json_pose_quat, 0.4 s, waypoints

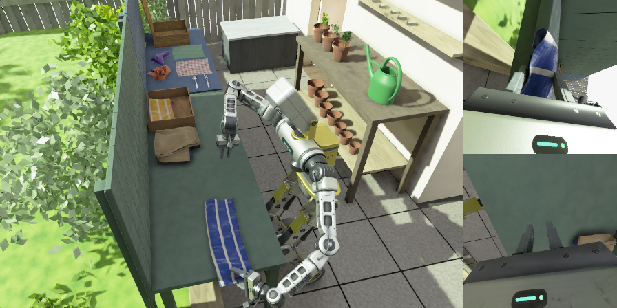R 377 -170 961, 17 0 -99, 99 0 17, 25. L 516 395 801, 53 -80 -27, -4 -34 94, 52. Base. Camera 710 1070 2112, -21 -72 -66, -95 31 -3
{"right": {"position": [0.377, -0.170, 0.961], "rotation": [0.062, 0.705, 0.704, 0.060], "gripper": 0.025}, "left": {"position": [0.516, 0.395, 0.801], "rotation": [0.556, 0.783, 0.143, 0.239], "gripper": 0.052}, "base": [0.000, 0.000, 0.000]}

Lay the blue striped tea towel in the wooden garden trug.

{"left": {"position": [0.516, 0.399, 0.810], "gripper": 0.034}}
